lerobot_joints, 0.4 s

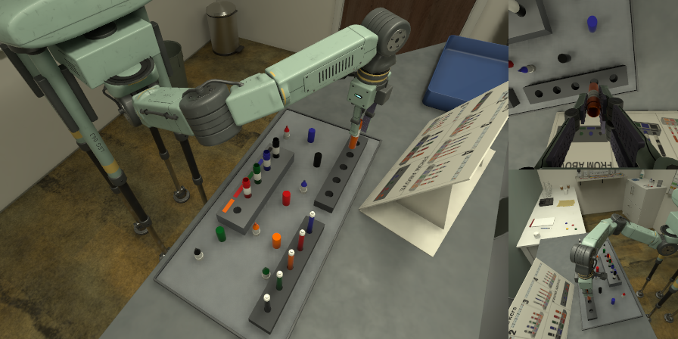R joints 7 114 -86 75 -68 99 -110, 707 315 145, 0 0 -100, 0 100 0, 17. Torso joints 574. Base. Camera 934 -261 707, -46 42 -78, 73 69 -5
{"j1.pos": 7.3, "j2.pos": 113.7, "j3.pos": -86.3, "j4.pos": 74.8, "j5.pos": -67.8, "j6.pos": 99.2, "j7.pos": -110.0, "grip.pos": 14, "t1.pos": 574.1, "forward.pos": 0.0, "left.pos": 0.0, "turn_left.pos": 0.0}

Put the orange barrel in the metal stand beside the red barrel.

{"j1.pos": 18.0, "j2.pos": 117.5, "j3.pos": -79.5, "j4.pos": 82.1, "j5.pos": -63.5, "j6.pos": 103.0, "j7.pos": -110.4, "grip.pos": 6, "t1.pos": 574.0, "forward.pos": -0.2, "left.pos": -0.1, "turn_left.pos": 0.0}
